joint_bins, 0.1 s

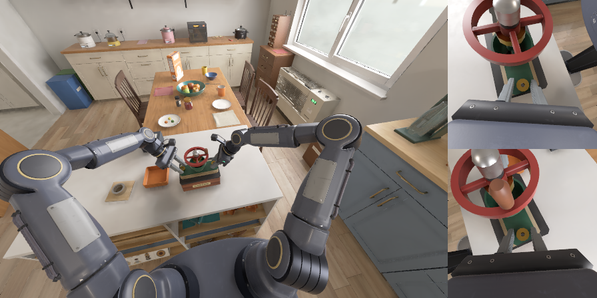R joints 25 44 42 101 -31 34 -44, 512 -68 120, 18 52 -83, 94 -33 -1, 35. L joints 14 48 26 81 -7 64 -99, 513 89 123, -18 -52 -83, -94 34 0, 35. Torso joints 506. Base. Camera 51 -18 720, 66 -15 -73, -22 -98 0

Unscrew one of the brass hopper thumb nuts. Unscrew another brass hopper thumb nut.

102 117 99 138 123 108 168 81 123 138 130 112 120 150 110 82 128 128 128 128
